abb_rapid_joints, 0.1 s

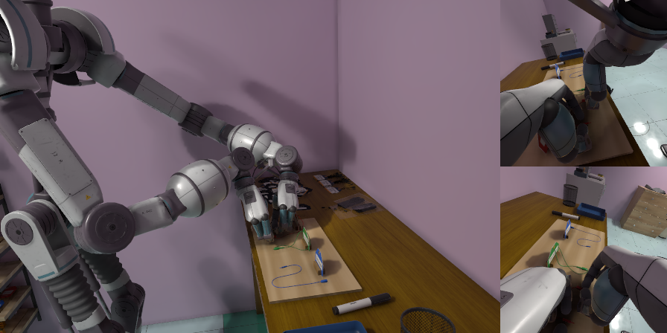R joints 30 5 -50 90 -13 -112 134, 586 14 18, 27 11 -96, 5 -99 -11, 0, tips 24 48 133, 27 68 135, 9 55 81. L joints 51 33 -65 73 100 -60 -49, 605 72 7, -34 -14 -93, -29 96 -4, 2, tips 25 -43 132, 27 -75 135, 9 -54 92. Torso joints 564. Base. Camera 622 -949 535, -8 96 -28, 100 6 -8
T_ROB_R: MoveAbsJ [30.3,5.4,-49.9,89.7,-12.7,-112.3,134.4], vmax, fine, tool0;
T_ROB_R: g_MoveTo 0.0;
T_ROB_R: Set_thumb [24.3,47.8,133.2];
T_ROB_R: Set_index [27.5,67.8,135.0];
T_ROB_R: Set_middle [8.6,55.2,81.1];
T_ROB_L: MoveAbsJ [51.2,32.9,-65.3,72.7,99.6,-60.3,-48.5], vmax, fine, tool0;
T_ROB_L: g_MoveTo 1.6;
T_ROB_L: Set_thumb [24.8,-42.5,132.1];
T_ROB_L: Set_index [26.8,-74.9,134.8];
T_ROB_L: Set_middle [8.6,-54.2,92.5];
Set_torso [563.8];
Set_base [0.0,0.0,0.0];

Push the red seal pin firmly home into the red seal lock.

T_ROB_R: MoveAbsJ [30.5,5.4,-49.8,89.8,-12.7,-112.3,134.4], vmax, fine, tool0;
T_ROB_R: g_MoveTo 0.4;
T_ROB_R: Set_thumb [25.0,50.7,132.0];
T_ROB_R: Set_index [27.8,65.3,133.8];
T_ROB_R: Set_middle [8.5,55.1,81.2];
T_ROB_L: MoveAbsJ [51.2,32.7,-65.3,72.5,99.6,-60.4,-49.2], vmax, fine, tool0;
T_ROB_L: g_MoveTo 3.0;
T_ROB_L: Set_thumb [23.7,-42.1,134.0];
T_ROB_L: Set_index [26.7,-75.1,134.9];
T_ROB_L: Set_middle [8.6,-54.2,92.6];
Set_base [0.0,-0.2,0.0];
